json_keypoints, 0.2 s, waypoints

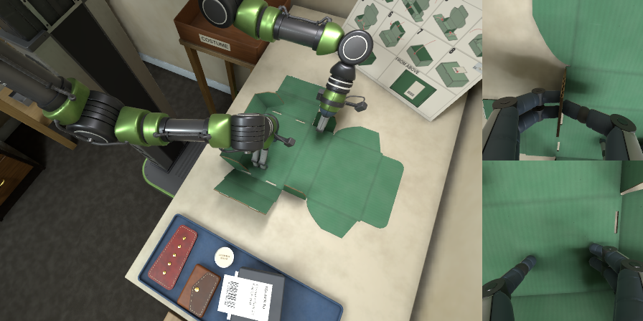R 506 13 20, 11 -1 -99, 6 -100 2, 81, tips 0 -50 146, 12 48 147, -12 48 147. L 616 170 39, 1 0 -100, 4 -100 0, 0, tips 0 6 124, 12 -8 129, -12 -9 128. Base. Camera 628 -262 706, -25 28 -93, 87 48 -9
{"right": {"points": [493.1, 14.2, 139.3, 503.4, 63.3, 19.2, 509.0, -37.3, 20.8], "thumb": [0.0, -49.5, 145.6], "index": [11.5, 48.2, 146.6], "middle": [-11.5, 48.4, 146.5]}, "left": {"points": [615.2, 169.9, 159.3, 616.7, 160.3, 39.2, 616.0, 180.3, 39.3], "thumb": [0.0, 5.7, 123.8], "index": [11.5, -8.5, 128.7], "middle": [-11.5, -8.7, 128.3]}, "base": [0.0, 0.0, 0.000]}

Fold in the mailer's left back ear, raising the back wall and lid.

{"right": {"points": [491.9, 12.2, 121.8, 501.9, 55.7, 2.4, 507.7, -29.7, 2.5], "thumb": [0.0, -49.6, 145.8], "index": [11.5, 48.1, 146.7], "middle": [-11.5, 31.5, 148.4]}, "left": {"points": [601.2, 166.8, 162.5, 609.8, 156.9, 42.8, 609.2, 177.2, 42.8], "thumb": [0.0, -1.3, 120.0], "index": [11.5, 1.3, 124.0], "middle": [-11.5, -0.4, 124.0]}}
